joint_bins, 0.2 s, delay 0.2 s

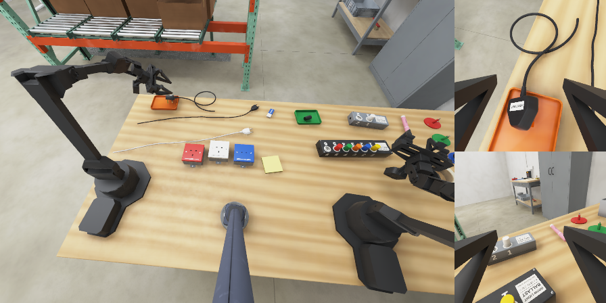R joints -32 -28 166 164 42 14, 345 -603 178, 93 -36 -11, -37 -93 -6, 66. L joints -8 17 100 50 57 75, 533 405 110, 33 -59 -74, -92 -37 -11, 66. Camera -94 11 652, 50 8 -86, 16 -99 0

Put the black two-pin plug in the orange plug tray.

128 128 128 128 128 128 255 152 124 144 171 94 108 255
